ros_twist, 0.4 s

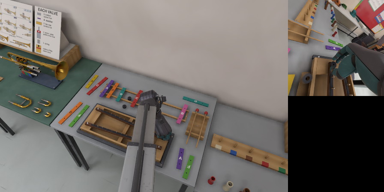R 562 286 74, 0 0 -100, -16 -99 0, 21, tips 16 30 121, 24 66 122, 6 65 123, -8 29 65, -17 31 57. Base. Camera 111 7 1000, 47 44 -76, 69 -73 1

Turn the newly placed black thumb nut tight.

twist: {linear: {x: -0.002, y: 0.004, z: 0.002}, angular: {x: 0.01, y: 0.00, z: 2.17}}
gripper: {position: 0.027}
thumb: {thumb_x: 0.000, thumb_y: -0.006, thumb_z: 0.000}
index: {index_x: 0.000, index_y: 0.003, index_z: 0.000}
middle: {middle_x: 0.000, middle_y: 0.004, middle_z: -0.001}
ring: {ring_x: 0.001, ring_y: 0.002, ring_z: 0.017}
little: {little_x: -0.002, little_y: 0.000, little_z: 0.016}
cmd_vel: {linear: {x: 0.000, y: 0.000}, angular: {z: 0.000}}
